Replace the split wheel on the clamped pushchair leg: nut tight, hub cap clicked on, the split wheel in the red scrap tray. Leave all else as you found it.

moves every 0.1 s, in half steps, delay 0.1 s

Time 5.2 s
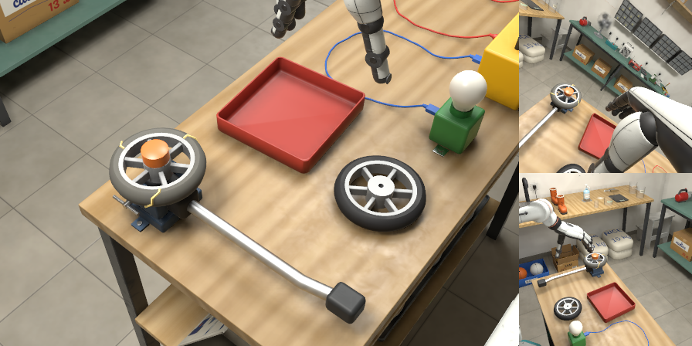C550 R519633418500600500422500563136t521485675i530648677m506649678r482650673l460647646e619592330

hold
R502500501i499500500m500498500
Ri497500500m500473498r500485502l500497502
Ri494500500m501437479r501441491l502469509
Ri493500499m502422446r502416458l509424494
Rm503443439r503428424l511413455
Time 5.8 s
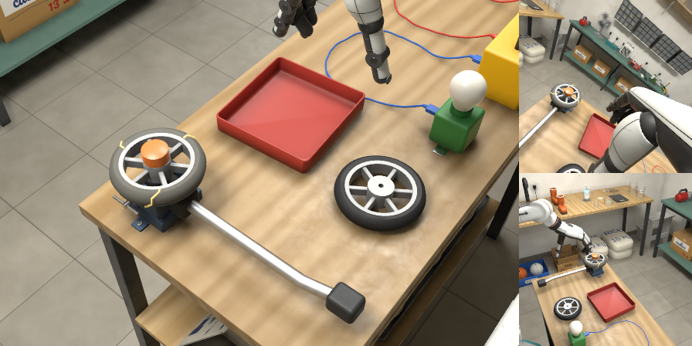C550 R519634418500600500422500563119t521485675i525648677m506602667r483610671l461628653e619592330

Rm502476455r501466433l506444432
R500498500m501495482r501493464l502483451
Rm500498491r501500491l501500480
Ri499501500m500500494r501500497l501501493
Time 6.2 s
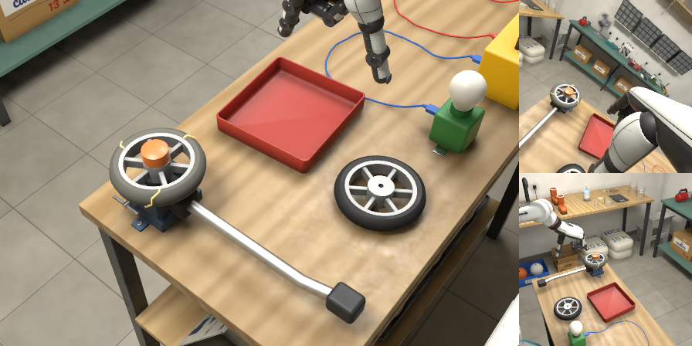C550 R519633418500600500422500563097t521484675i522643678m509562611r485557596l469554591e619592330

R489506500500498500500t500506501i499496500m500500495
R470514499500492500500t500511501i500490500
R444524500500488500500t500513501i500488500
R423532498500484500500t500513500i500489500
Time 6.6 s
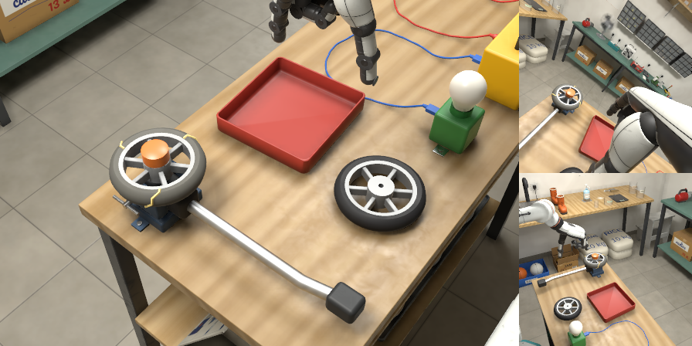C550 R515635418500600501420500560085t522493676i521635678m508562606r486557594l470555585e617592331

R415540499500480500500t500513500i500488500
R408542499499480502500t500513500i500488500
R408540499499480504500t500513500i500489500
R410540500500480504500t500512500i500488500
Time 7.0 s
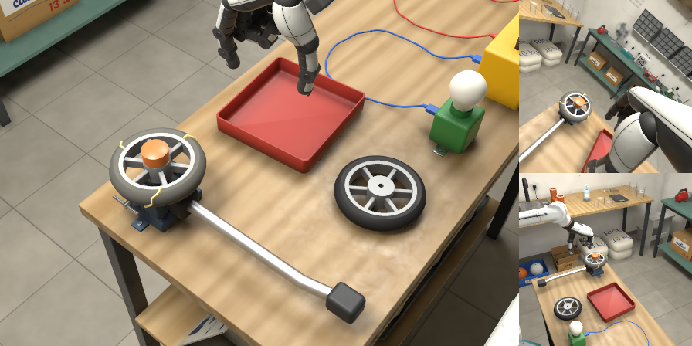C550 R495644418501600500412501548061t522509677i521621678m508562606r486557594l470555585e607591341

R410544500500480504500t500511500i500488500
R413546498500482504500t500510500i500495500
R415550499501484503500t500501500
R416552500501484503500t500512499i501486498m500500498r500501498l500501498
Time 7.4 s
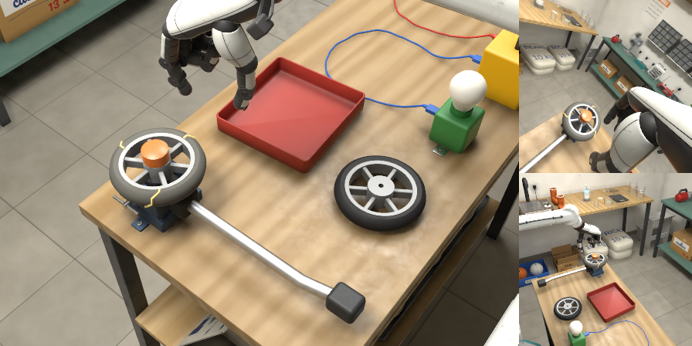C550 R475654418501600500406501534042t522522677i521610678m509562606r486557594l470555585e593594351

R421554499499484504500t500501500i500497500m501500500r500501500l500501500
R427552500500486504500i500499500
R442544499500490504500t500498501m500500501r500500501l501500501
R460532498500494504500
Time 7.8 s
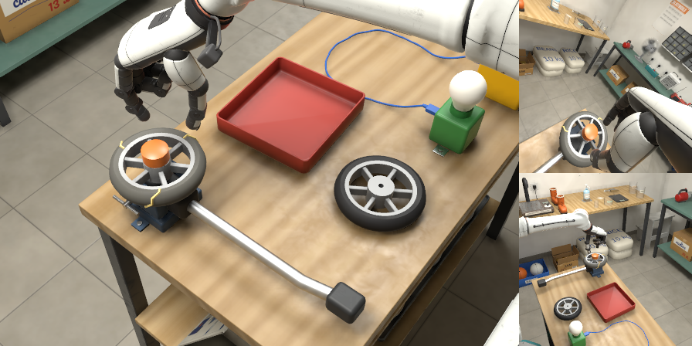C550 R458666418502600500403502523038t522525676i522606678m509562605r486558593l469556585e578599359

R480516501
R494504500t500501500
hold
hold
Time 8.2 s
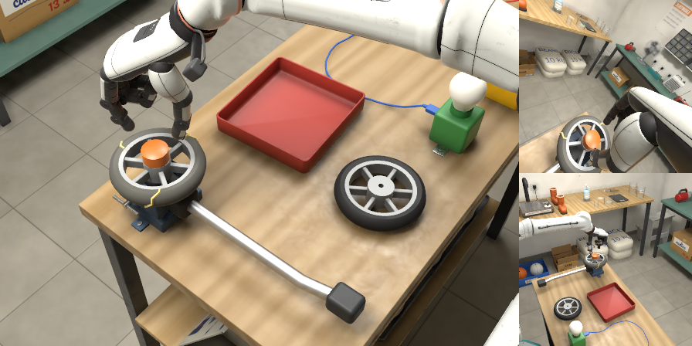C550 R453670418501600500402501521038t521526677i522607678m509562605r486557594l470556585e574602361

R502498501
hold
hold
R504496500
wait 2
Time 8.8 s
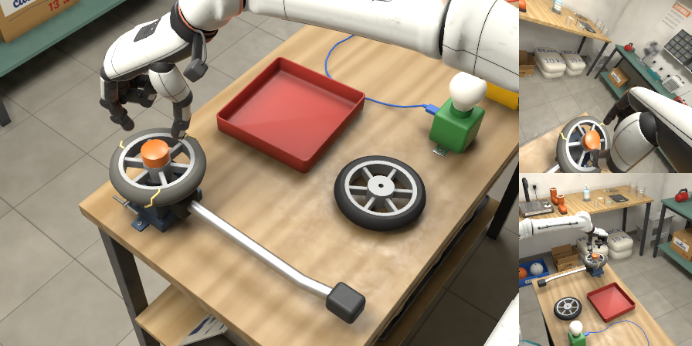C550 R453670418500600500402500521037t521526677i522607678m509562605r486557594l470556585e574601361

hold
R501514498
R500532496500498500500
R500544496
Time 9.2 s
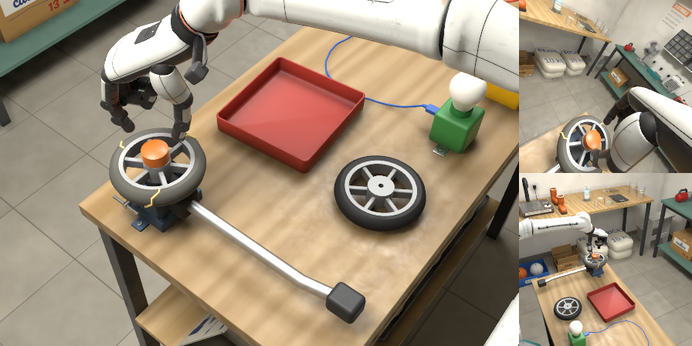C550 R453672418500600500402500521037t521526677i522607678m509562605r486557594l470556585e574601361

R501544498
R503536499
R503526499
R504512500
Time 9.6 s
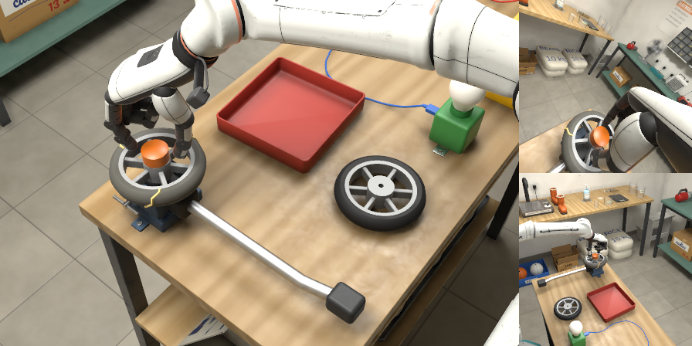C550 R453681417500600500402500521037t521526677i522607678m509562605r486557594l470556585e573602362

hold
hold
Rt500504500i500498500
Rt500510500i500492500
Rt500513500i500488500
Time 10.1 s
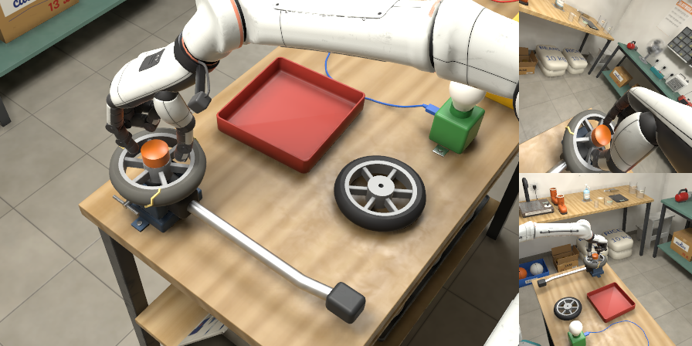C550 R453682417500600500402500521037t522526677i522607678m509562605r486557594l470556585e573602362

Rt500511500i500488500
Rt500504499i500497499l500500499
Rt501512496i502487496m500500497r500500497l500500497
Rt502525492i503474492m500499495r500500496l501500496
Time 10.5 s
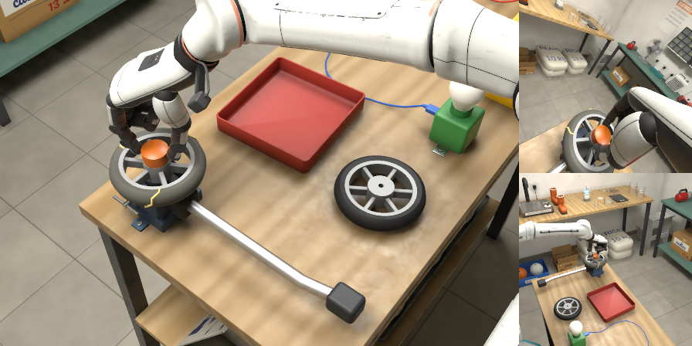C550 R453682417500600500402500521022t521537677i522599679m509562605r486557594l470556585e573602362

Rt503532489i504467489m500500495r500500496
Rm500500495r500500496l501501496
Rt503532489i506466489m500500496r500500496
R502496501i506466489m500500496r500501496l501501497
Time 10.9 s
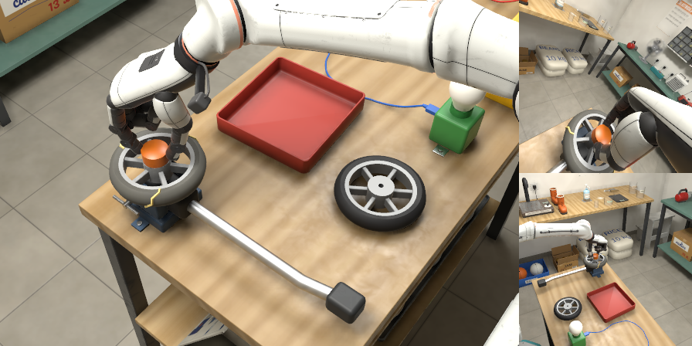C550 R453682417500600500402500521019t522540676i521598677m509562600r486557589l470556581e573602362

Rm500500496r500501496l500501497
Rm500500496r500501496l500501497
Rm500500496r500501496l500501497
Rm500500496r499501496l500501497
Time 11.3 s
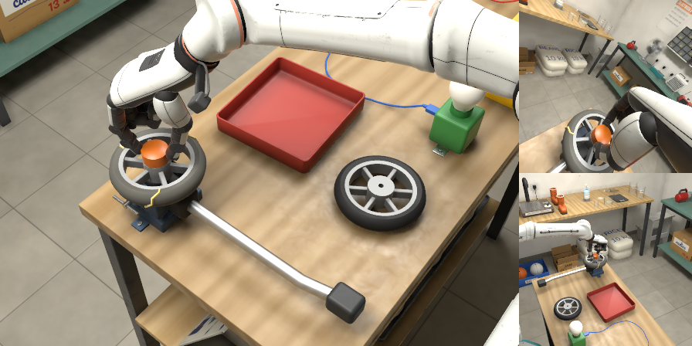C550 R453682417500600500402500521019t522539676i522597677m509562594r486558584l470558576e573602362

R501496498
Rm500502498r499502498l500501498
hold
hold
R503492497
